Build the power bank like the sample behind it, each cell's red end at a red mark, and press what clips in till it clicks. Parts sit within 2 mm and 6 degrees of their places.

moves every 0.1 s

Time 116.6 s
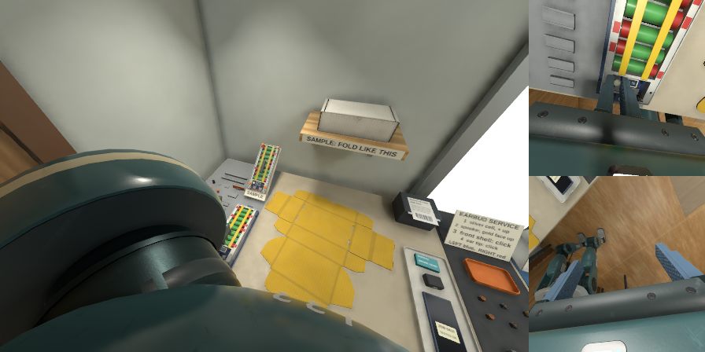C541 R614555202499600500568501427110e589518133 L459644324500600499594500466010e403586277 E547541

hold
hold
hold
L500500500500500500505
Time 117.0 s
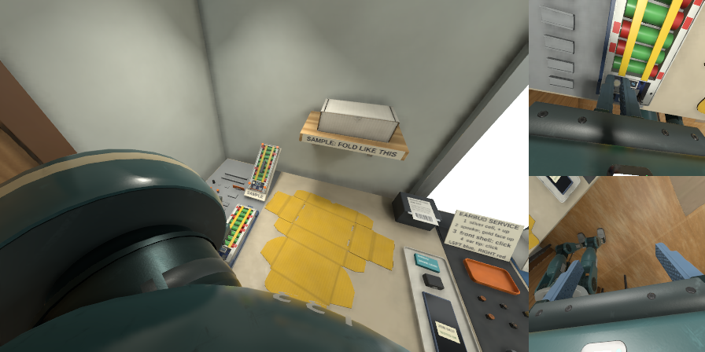C541 R614555202499600500568501426110e589518133 L459644324500600499594500466011e403586277 E547541

hold
hold
hold
hold
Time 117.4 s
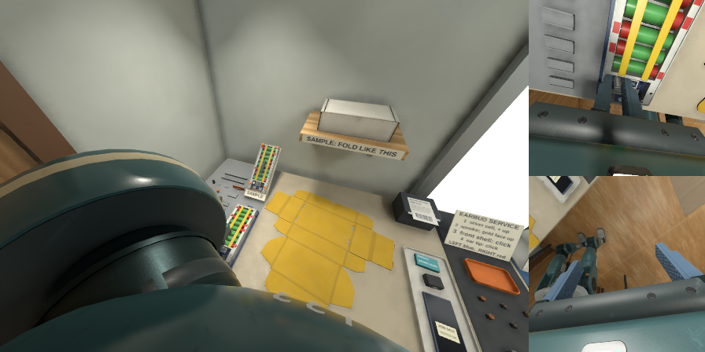C541 R614555202499600500568501427110e589518133 L459644324500600499594500466016e403586277 E547541

L500498500
L501497500
L505497497
L509500494
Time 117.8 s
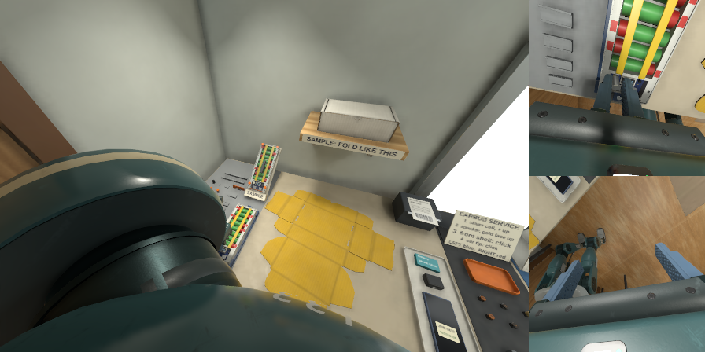C541 R614555202499600500568501426110e589518133 L461643324500600499594500466016e403586277 E547541

L508508495
L504515498
L500516499
L500518499
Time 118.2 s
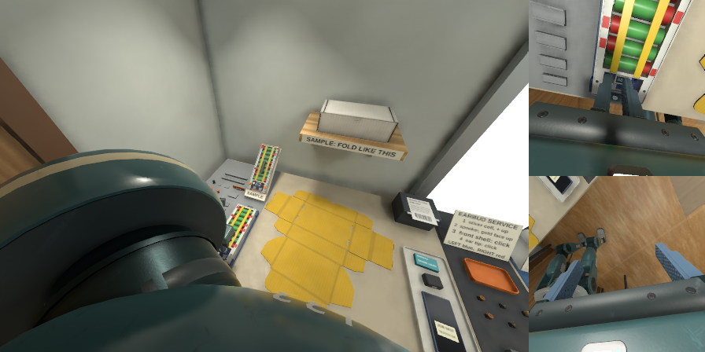C541 R614556202499600501568501426110e589518134 L462645324499600500594501465016e404587278 E547541

L500519499499500499500
L500517499
L500509500
L500501500
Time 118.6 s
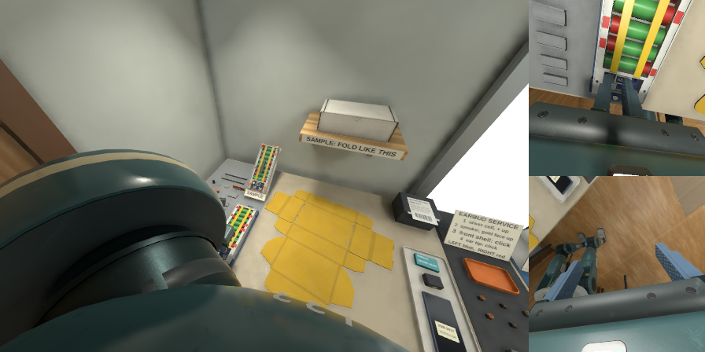C541 R614556202499600501568501427110e589518133 L462644323498600500594502465016e404587278 E547541

L500500500
hold
hold
hold
L500509500
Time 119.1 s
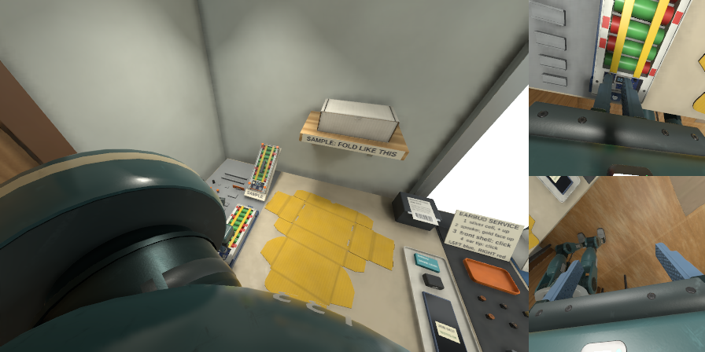C541 R614555202499600500568501426110e589518133 L462644323500600499594500466016e403587277 E547541

L500516499
L500520499
L500522499
hold
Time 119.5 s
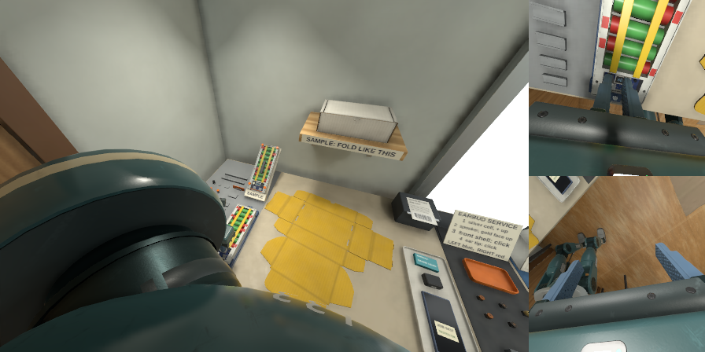C541 R614556202499600501568501426110e589518134 L462645324498600501594502465016e403587279 E547541

L500521499
L500511499
L500502500
L500500500
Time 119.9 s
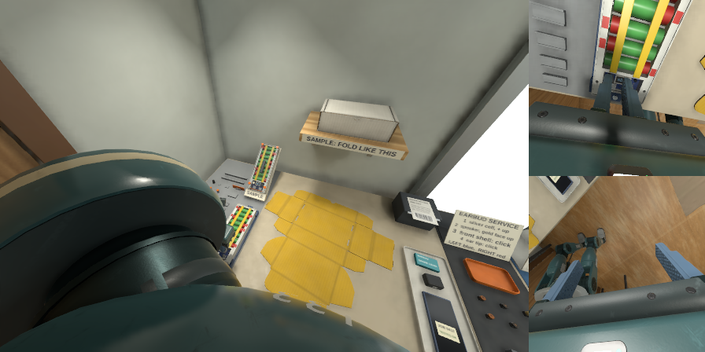C541 R614555202499600501568501427110e589518133 L462644323498600499594501465016e403587278 E547541

L500500500
hold
hold
L500497500
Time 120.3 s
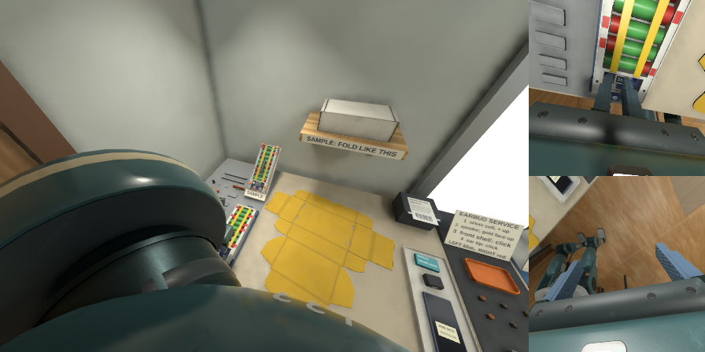C541 R614555202499600500568501426110e589518133 L462644323500600499594500466016e403587277 E547541

L499494500500500500510
L492492498
L487493496500501499500
L490496496
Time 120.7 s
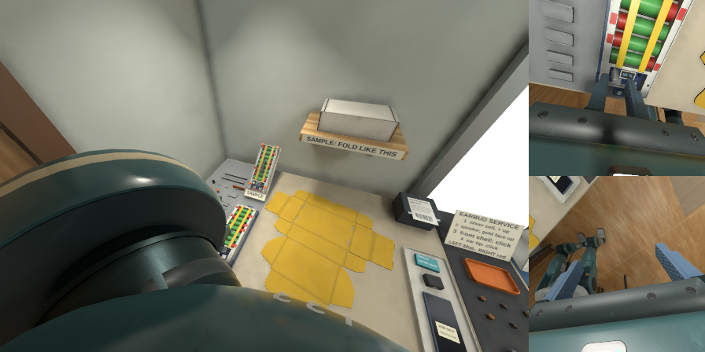C541 R614555202499600500568501426110e589518133 L459641322500600499594500465026e401584275 E547541

L496499499500500500500
hold
hold
hold
hold
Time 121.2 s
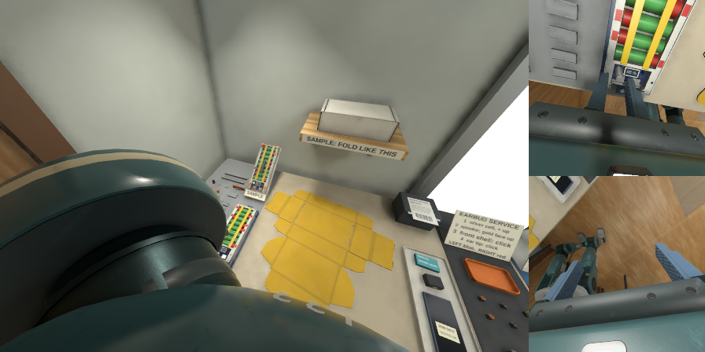C541 R614555202499600500568501427110e589518133 L458641322500600499594500465026e401583274 E547541

L505501498500496500540
L510501496500491500540
L515501494500488500540e513517496
L517501493500486500540
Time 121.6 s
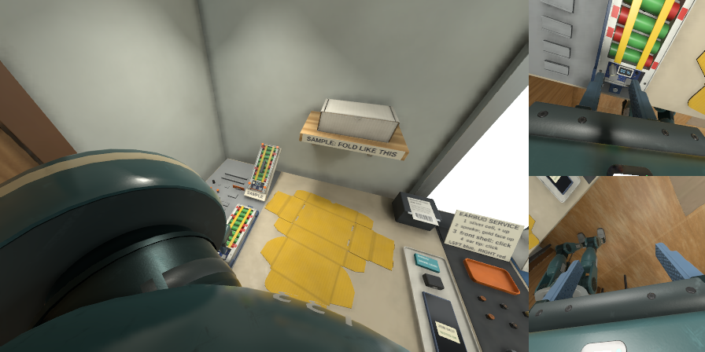C541 R614555202499600500568501426110e589518133 L462641320500600499597500475043e404587273 E547541

L517501494500485500500
L516502494500486500500e510511503
L513505495500488500500e505505506
L508506497500491500500e502502505
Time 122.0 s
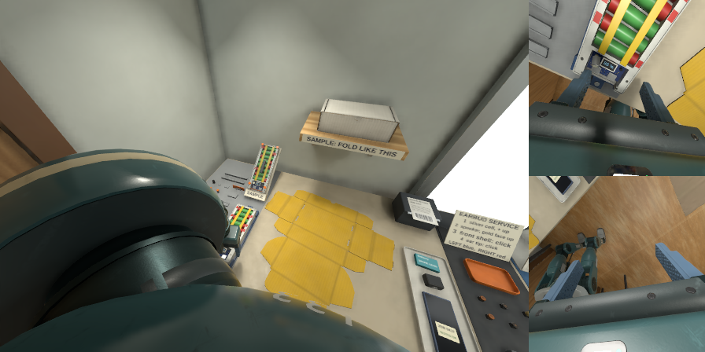C541 R614555202499600500568501426110e589518133 L469642318500600499600500495074e408592274 E547541

L503505499500495500500e501501502
hold
hold
hold
L501501500
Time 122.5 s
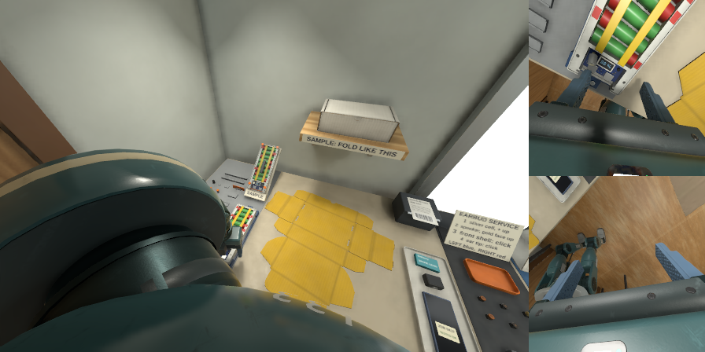C541 R614555202499600500568501427110e589518133 L469644317500600499600500499074e409593274 E547541

L501503499
L501505499
L500506499
L500506500
